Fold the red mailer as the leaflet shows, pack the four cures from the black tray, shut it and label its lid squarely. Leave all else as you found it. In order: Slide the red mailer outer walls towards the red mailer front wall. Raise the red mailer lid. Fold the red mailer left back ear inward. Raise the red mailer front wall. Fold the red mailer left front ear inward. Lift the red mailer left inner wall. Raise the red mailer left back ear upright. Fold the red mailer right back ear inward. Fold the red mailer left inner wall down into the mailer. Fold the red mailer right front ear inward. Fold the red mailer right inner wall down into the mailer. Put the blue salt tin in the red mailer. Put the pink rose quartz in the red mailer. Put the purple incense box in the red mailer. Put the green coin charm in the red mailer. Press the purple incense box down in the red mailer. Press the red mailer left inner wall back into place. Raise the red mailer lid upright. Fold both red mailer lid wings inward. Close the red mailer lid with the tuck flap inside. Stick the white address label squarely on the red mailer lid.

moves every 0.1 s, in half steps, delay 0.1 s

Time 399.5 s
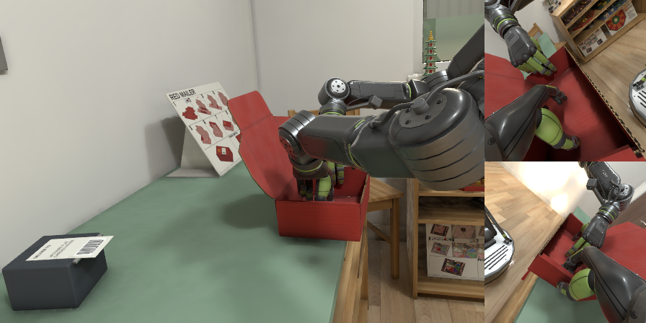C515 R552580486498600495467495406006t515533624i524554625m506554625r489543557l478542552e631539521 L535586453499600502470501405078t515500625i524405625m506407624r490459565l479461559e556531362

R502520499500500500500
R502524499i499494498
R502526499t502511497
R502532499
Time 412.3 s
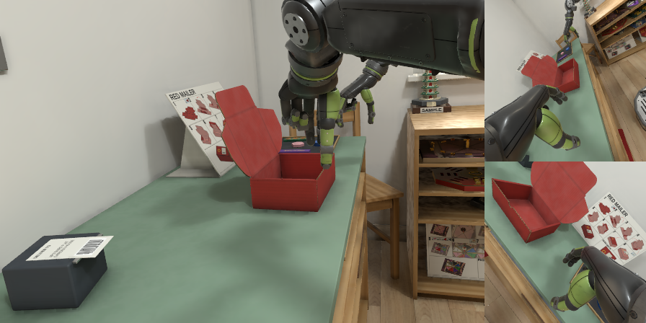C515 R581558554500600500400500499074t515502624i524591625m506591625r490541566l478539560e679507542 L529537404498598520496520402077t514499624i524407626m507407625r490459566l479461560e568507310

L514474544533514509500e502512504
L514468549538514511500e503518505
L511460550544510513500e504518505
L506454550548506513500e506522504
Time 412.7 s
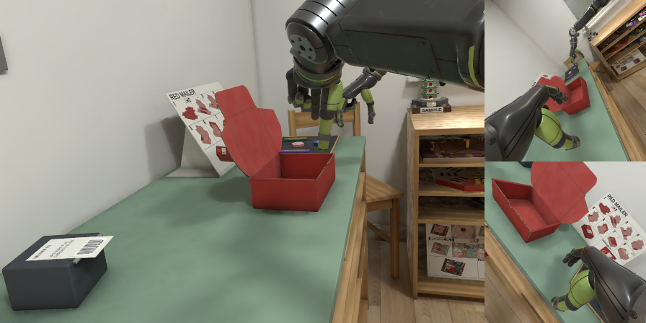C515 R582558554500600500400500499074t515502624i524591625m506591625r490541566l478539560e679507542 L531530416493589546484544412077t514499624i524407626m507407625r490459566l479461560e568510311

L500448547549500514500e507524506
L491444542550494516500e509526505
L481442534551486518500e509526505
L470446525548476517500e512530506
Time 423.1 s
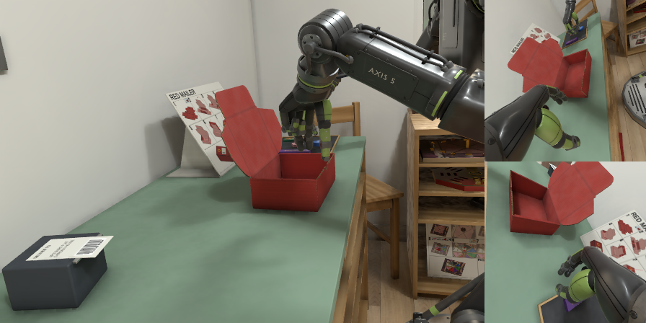C515 R554564567500600501412500453015t515528625i524556626m506561625r490541566l478539560e643531604 L532548437500600500526500403077t514499624i524407626m507407625r490459566l479461560e591532377

R483454406498484501500t500505500i500495499m500495500
R482458404498484501500t500505500m500495500
R481464402500484500500t500505500m500495500
R481474400501484502500t500505500m500495500
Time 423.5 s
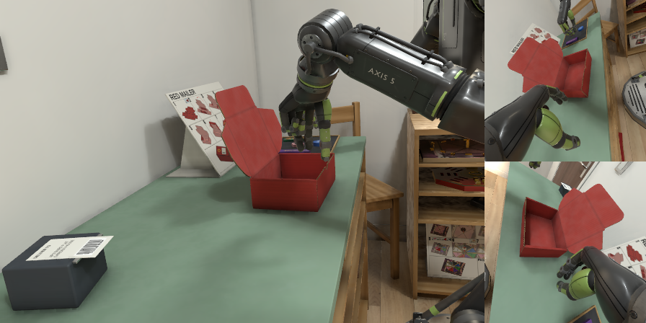C515 R550555546500600500418500443004t515534625i524551625m506554625r490541566l478539560e627535598 L532548437500600500526500403077t514499624i524407626m507407625r490459566l479461560e591532377

R480484398500484500500t500506500m500496500
R482500398500484500500t500506500
R481516400498486501500t500506500
R482532404498488501500t500505499i499498500m500497499r500500499
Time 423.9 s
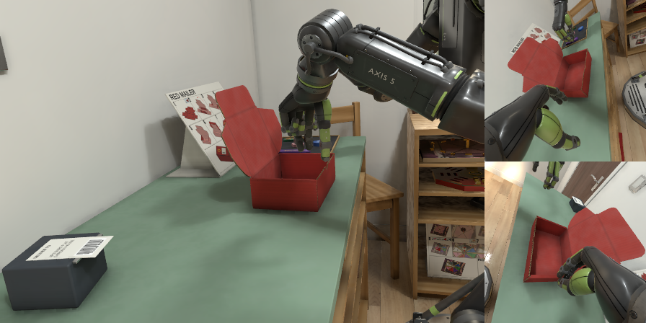C515 R544556522501600500425500433000t515541625i524551625m506551626r490541566l478539560e613539586 L531548437500600500526500403077t514499624i524407626m507407625r490459566l479461560e591532377

R482544410501490502500t501510496i498495498m499495497r500500497l501500498
R487560423501494502500t500508497i498495499m499496498
R492568441t500503498i500498499m500498499r500500497l501500497
R497546469t500503499i500498499r500500497
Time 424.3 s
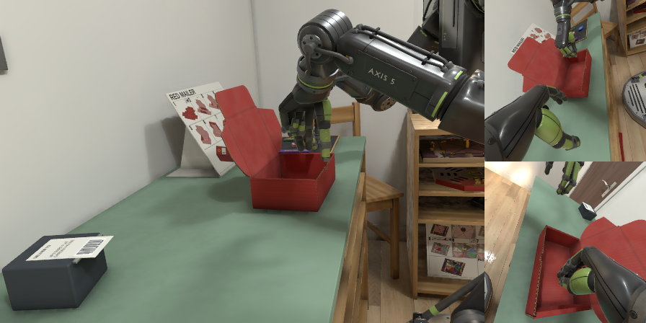C515 R542568507501600501428501431000t515542624i523550626m506550625r490540563l479539557e608544574 L531548437500600500526500403077t514499624i524407626m507407625r490459566l479461560e591532377

R501516491t500503499m500499499l500500498
Rr500501498l500501498
Rr500501499l500501499
hold
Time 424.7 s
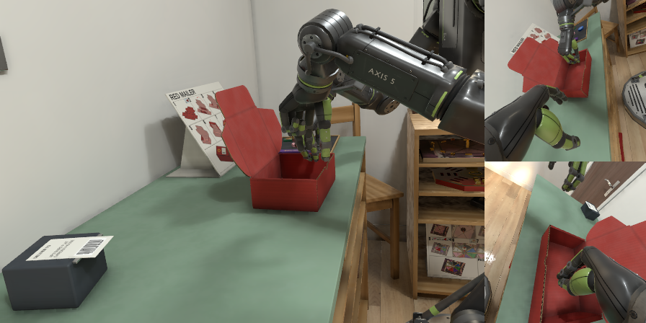C515 R541570506500600500428500431000t514540625i523547625m506550625r490541561l479540555e609545573 L532548437500600500526500403077t514499624i524407626m507407625r490459566l479461560e591532377

hold
R501496504
R500496506
hold
Rm500499500
hold
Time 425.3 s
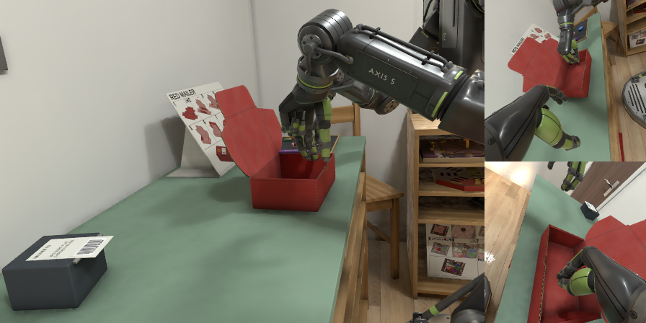C515 R541570506500600500428500431000t514539624i523548625m506549625r490541561l478540556e609545573 L532548437500600500526500403077t514499624i524407626m507407625r490459566l479461560e591532377

hold
Ri500502500
Rt501504498r500500501l500500501
hold
Ri501501500
R507486519t500501499i502506501m501503500
R513464551t500485502i504519504m501519503r500500502l500500501
R517448577t500470502i504539503m501531503l500500502
R518444585t500465500i501536500m499530500r500500502
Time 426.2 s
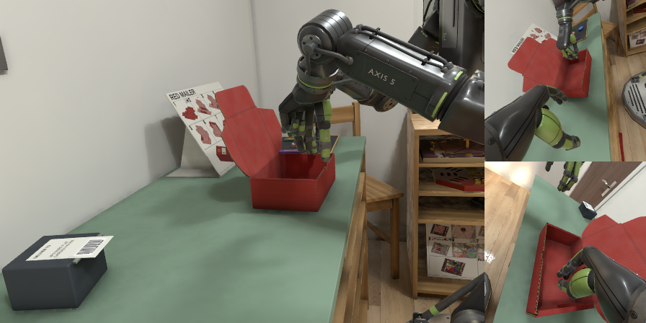C515 R543562518500600500428500431039t514519626i526572629m507574628r490541563l478540557e611542581 L532548437500600500526500403077t514499624i524407626m507407625r490459566l479461560e591532377

R519450587i499525498m499518498r500500502l500500502
R520458589499502498500t501489499i497513497m500513498
R521468593t501497499i498506498m500508499
R520480595r500499501l501499500
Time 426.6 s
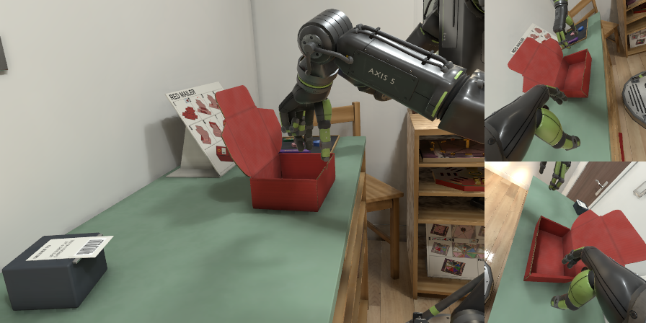C515 R547554535500600500427500431073t515502625i524591626m506590625r490541565l478540559e619536593 L532548437500600500526500403077t514499624i524407626m507407625r490459566l479461560e591532377

R521494597l501499500
R521504599500502500500e563480540
R521514599l500500501
R522522595
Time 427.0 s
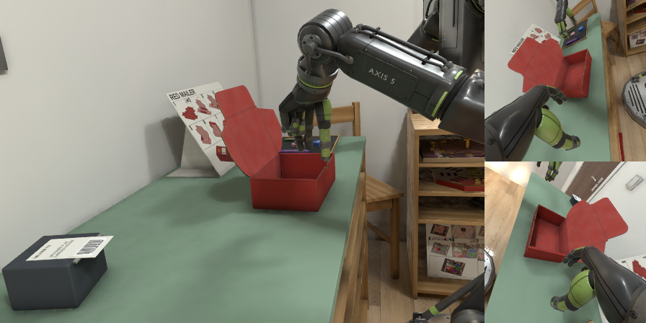C515 R551556558499600500427500432074t515503624i523591626m506591625r490540566l479539559e632530603 L532548437500600500526500403077t514499624i524407626m507407625r490459566l479461560e591532377

R521526593
R519526593500502500500
R520526595
R522526595
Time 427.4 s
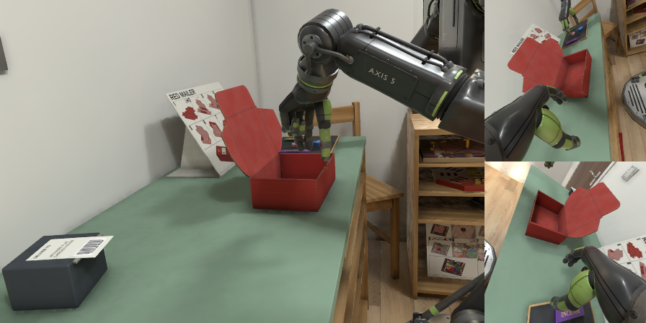C515 R555561576499600500426499432074t515503624i523591626m506591625r490540566l478539560e643525608 L532548437500600500526500403077t514499624i524407626m507407625r490459566l479461560e591532377

R522522595
R520518595500502500500
R521516597
R521512597
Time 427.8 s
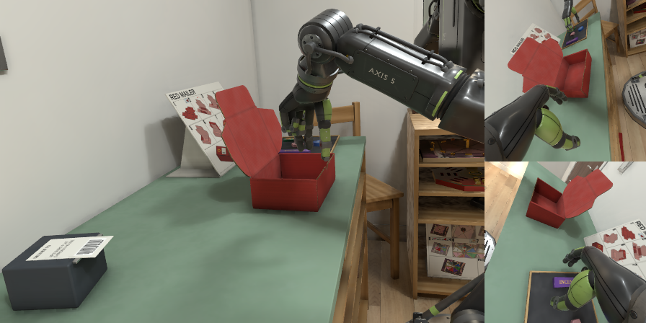C515 R560566600499600500426499433074t515503624i523591626m506591625r490540566l478539560e649521610 L532548437500600500526500403077t514499624i524407626m507407625r490459566l479461560e591532377

R521508597502502499500
R520504595
R520514591
R518532579
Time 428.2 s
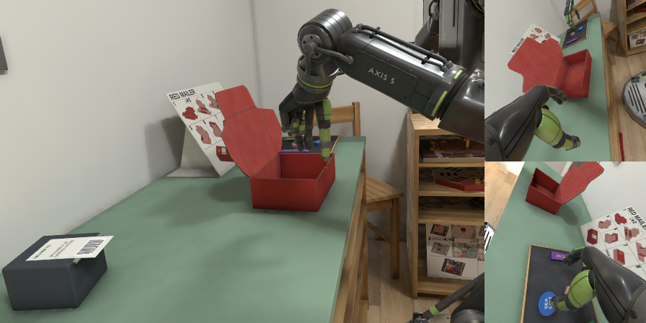C515 R563568618499600500425499434074t515503624i523591626m506591625r490540566l478539560e649519611 L532548438500600500526500403077t514499624i524407626m507407625r490459566l479461560e591532377

R512536553
R506518521
R503502503
hold
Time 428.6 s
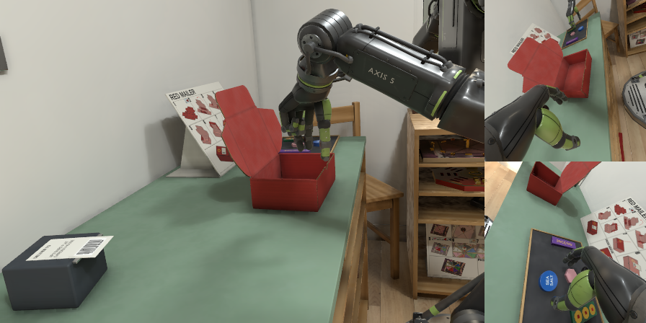C515 R564573625499600500425499434074t515503624i523591626m506591625r490540566l478539560e647521611 L532548438500600500526500403077t514499624i524407626m507407625r490459566l479461560e591532377

hold
hold
hold
R500498496
hold
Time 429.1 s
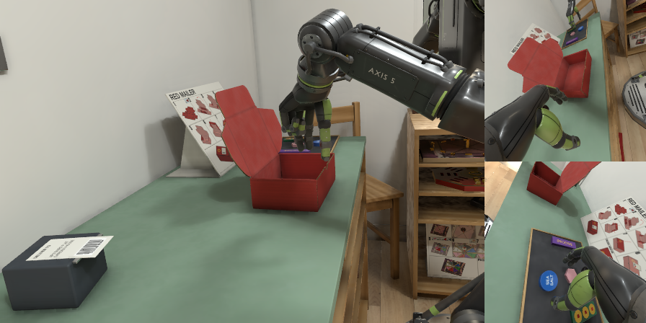C515 R564573624500600500425500434074t515503624i523591626m506591625r490540566l478539560e647521611 L532548438500600500526500403077t514499624i524407626m507407625r490459566l479461560e591532377

hold
hold
R503514492
R506532487
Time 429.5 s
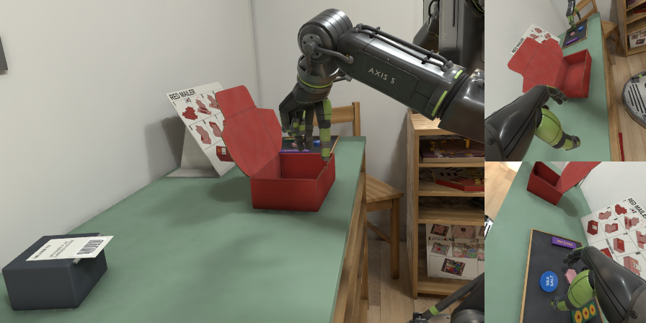C515 R565574624500600500425500434074t515503624i523591626m506591625r490540566l478539560e647521610 L532548438500600500526500403077t514499624i524407626m507407625r490459566l479461560e591532377

R505542490
R502544495
R502544495
R503540497
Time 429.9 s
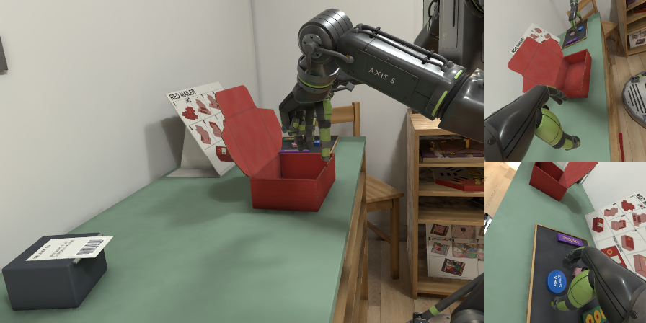C515 R565584622500600500425500434074t515503624i523591626m506591625r490540566l478539560e646525608 L532548438500600500526500403077t514499624i524407626m507407625r490459566l479461560e591532377

R502524499
R500506500500500500500
R502502499
hold
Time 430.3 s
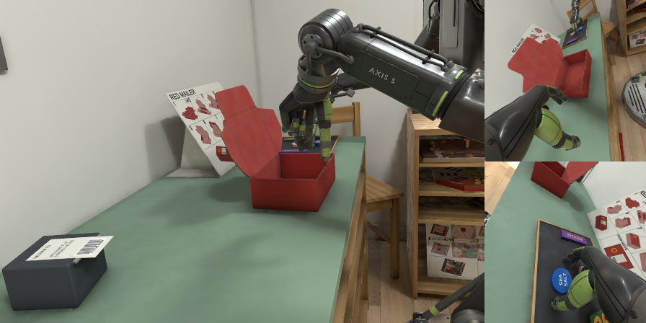C515 R565587622499600500425499434074t515503624i523591626m506591625r490540566l478539560e646526607 L532548437500600500526500403077t514499624i524407626m507407625r490459566l479461560e591532377

Rt500507501i500496500m500495501
hold
R502502499t500506500i500496500
Ri500496500m500495500
Rt500503500i500496500m500495500
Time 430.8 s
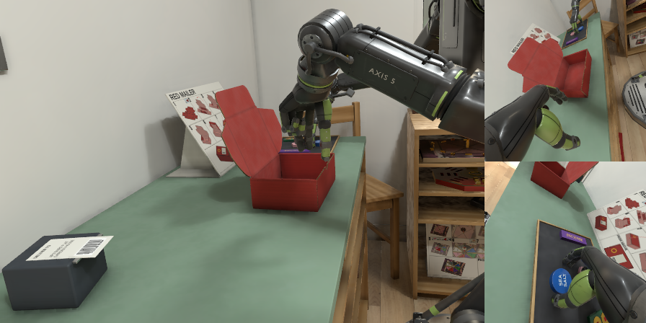C515 R565587622499600500425499434065t515509625i523587626m507589625r490540566l478539560e646526607 L532548437500600500526500403077t514499624i524407626m507407625r490459566l479461560e591532377

Rt500504500i500496500
Ri500496500m500501500
Ri500495500
Rt500504500
Rt500504500i500495500
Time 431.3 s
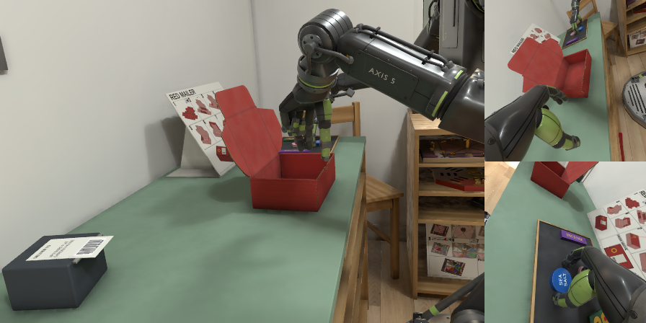C515 R565587622499600500425499434059t515511624i523582626m507587625r490540566l478539560e646526607 L532548437500600500526500403077t514499624i524407626m507407625r490459566l479461560e591532377

Rt500504500i500495500
Rt500504500
Rt500504500i500495500
Ri500495500
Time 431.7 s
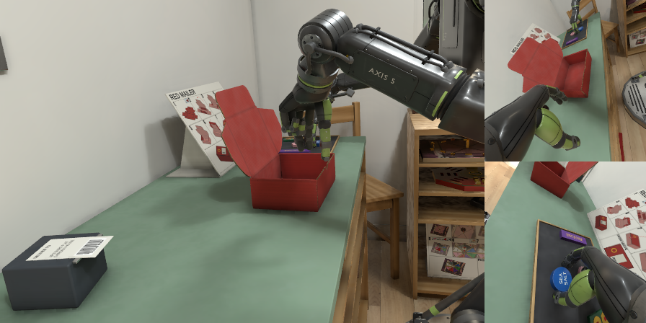C515 R565587622499600500425499434056t515514625i524580626m507588625r490540566l478539560e646526607 L532548437500600500526500403077t514499624i524407626m507407625r490459566l479461560e591532377

Rt500504500i500495500
Ri500494500
Rt500504500
Rt500499500i500494500
Rt500502499i500497499m500498500
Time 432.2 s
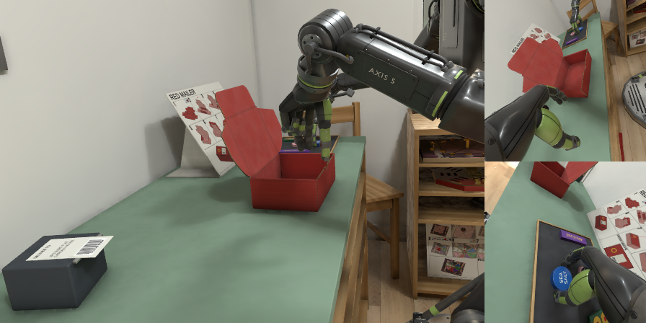C515 R565587622499600500425499434052t515516624i524577626m507587625r490540566l478539560e645526607 L532548437500600500526500403077t514499624i524407626m507407625r490459566l479461560e591532377

Rt500508499i499494499m500495500r500500498l501500498
Rt501515498i499492499m500493500r500500497
Ri499492499r500500497l501500497
Rt501514498i499488498m500496499r500500497
Ri499488498m500496499r500500497l500500498
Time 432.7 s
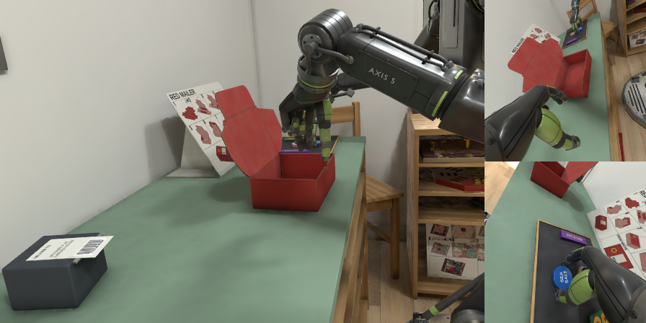C515 R565587622499600500425499434045t515519624i524577626m507581625r490540562l479540557e646526607 L532548437500600500526500403077t514499624i524407626m507407625r490459566l479461560e591532377

Rr500500497l500500498
Rr500500497l500500498
hold
Rt502514498m500499500r500501497l500501498
hold
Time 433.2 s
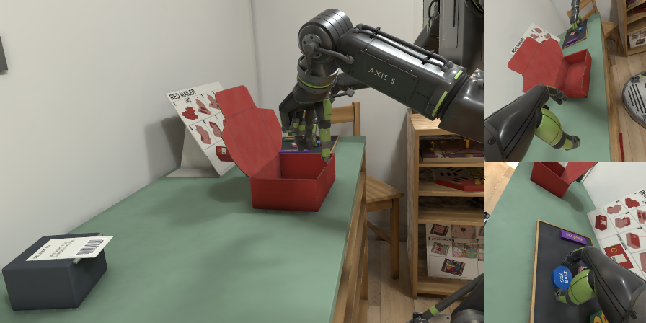C515 R565587622500600500425499434044t515519624i524577626m507579624r490540559l479540554e645526607 L532548437500600500526500403077t514499624i524407626m507407625r490459566l479461560e591532377

R503498497
R500466483i499487498r499501499l500501498
R494436462
R487438434
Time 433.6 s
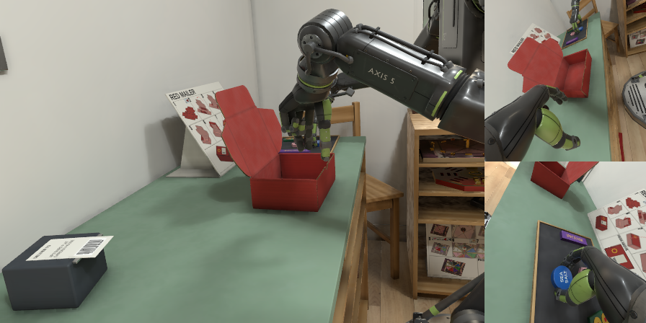C515 R564582620500600500425500434044t515519624i525577626m507579624r490541557l478541552e648524609 L531548438500600500526500403077t514499624i524407626m507407625r490459566l479461560e591532377

R485464407i498486498r500502499
R482480398
R481484396500498500500
R479478397
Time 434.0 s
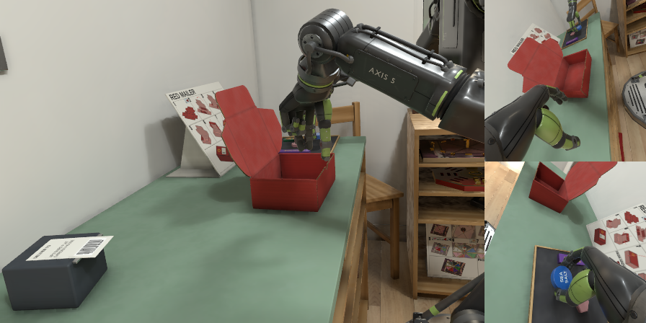C515 R561575601500600501425501434044t515519624i525577626m507578624r490543556l478542551e650525608 L532548437500600500526500403077t514499624i524407626m507407625r490459566l479461560e591532377

R480470398
R481464402
R484460403498498501500
R482458404
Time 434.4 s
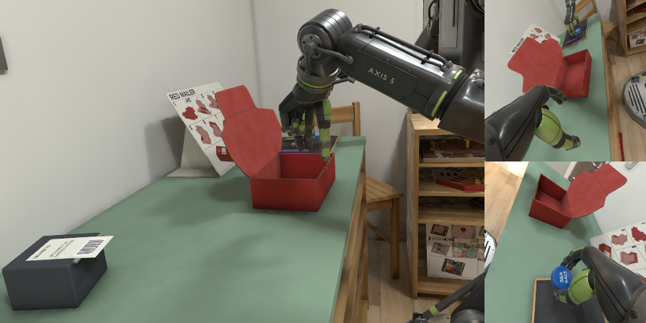C515 R556568577500600500426500433044t515519624i524577626m507578624r490543556l478542551e645528606 L532548437500600500526500403077t514499624i524407626m507407625r490459566l479461560e591532377

R480456405
R481454407
R483454406
R485458405500498500500
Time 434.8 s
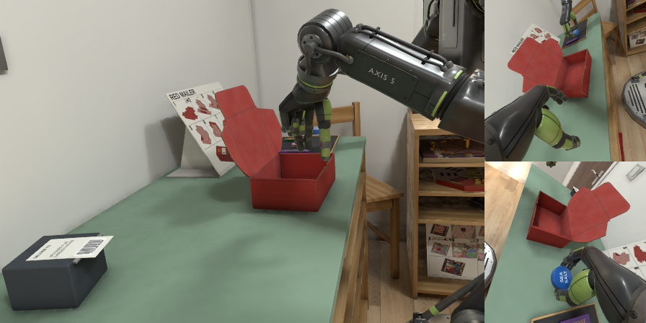C515 R552560559500600500426500433044t515519624i524577626m507578624r490543556l478542551e633532602 L532548437500600500526500403077t514499624i524407626m507407625r490459566l479461560e591532377

R484462403t503514498
R481472400
R481484400499498503500
R481500400
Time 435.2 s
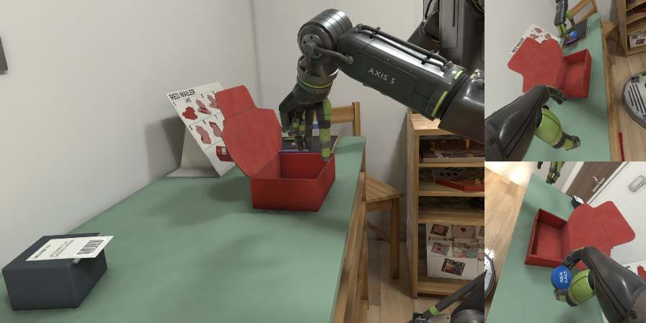C515 R548554538500600500427500432044t515519625i524577626m507578624r490543556l478542551e619536593 L532548437500600500526500403077t514499624i524407626m507407625r490459566l479461560e591532377

R483516401
R482532404
R484544410
R487558423
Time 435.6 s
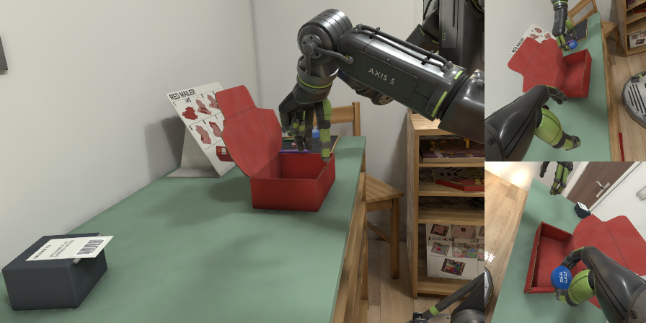C515 R543559516500600500427500431044t516519625i524577626m507578624r490543556l478542551e609542579 L532548437500600500526500403077t514499624i524407626m507407625r490459566l479461560e591532377

R491566443
R497546469
hold
hold
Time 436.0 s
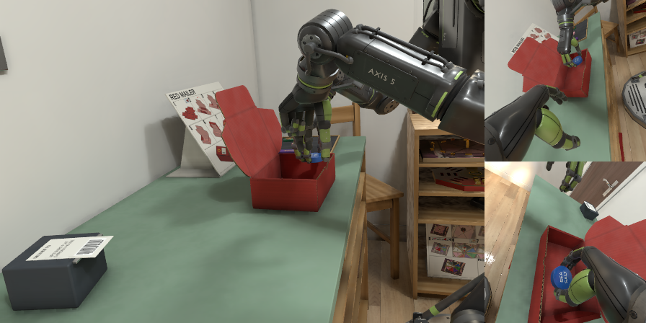C515 R541570506500600500427500431044t516519625i524577626m507578624r490543556l478542551e609545573 L532548437500600500526500403077t514499624i524407626m507407625r490459566l479461560e591532377

hold
hold
hold
R501498504
hold
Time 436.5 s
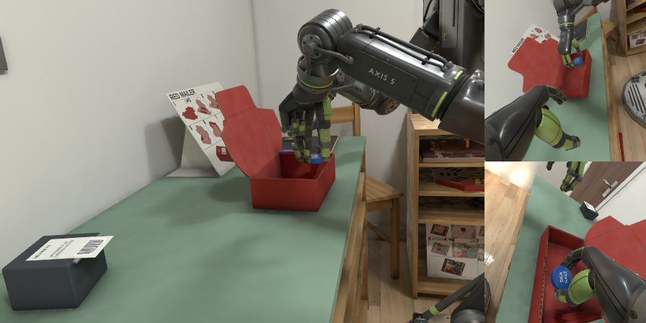C515 R541570506500600500427500431044t516519625i524577626m507578624r490543556l478542551e609545573 L531548437500600500526500403077t514499624i524407626m507407625r490459566l479461560e591532377

hold
hold
R503524501
R504548500
R504560500
